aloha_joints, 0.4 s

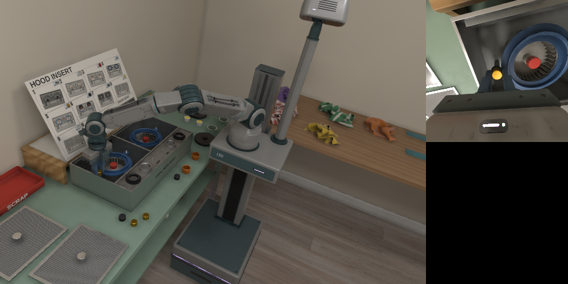R joints 26 65 -33 58 33 66 39, 573 -438 937, 0 1 -100, -100 10 0, 24. Torso joints 592. Base. Camera 1362 277 1834, -79 -26 -56, -41 90 16
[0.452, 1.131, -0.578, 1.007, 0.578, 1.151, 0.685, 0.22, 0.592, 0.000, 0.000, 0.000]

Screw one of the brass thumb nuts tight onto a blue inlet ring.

[0.395, 1.167, -0.714, 1.013, 0.716, 1.186, 1.512, 0.00, 0.592, 0.000, 0.000, 0.000]
